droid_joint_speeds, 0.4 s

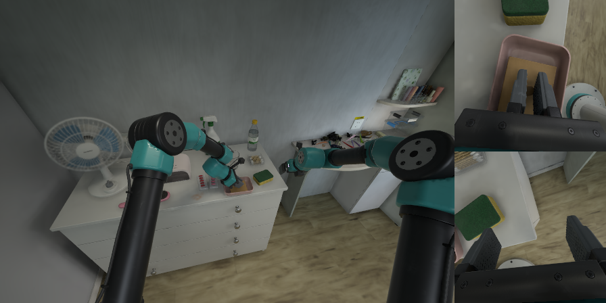R joints 6 44 91 158 -15 -5, 745 -202 102, 50 15 -85, 23 -97 -3, 94. L joints -8 52 92 43 25 79, 676 51 36, 25 -62 -75, -93 -37 0, 13. Camera 55 14 715, 78 12 -61, 16 -99 0

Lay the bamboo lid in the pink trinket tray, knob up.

[0.00, 0.00, 0.00, 0.00, 0.00, 0.00, 0.00, 0.01, 0.00, 0.00, 0.05, 0.00, -0.06, 0.55]
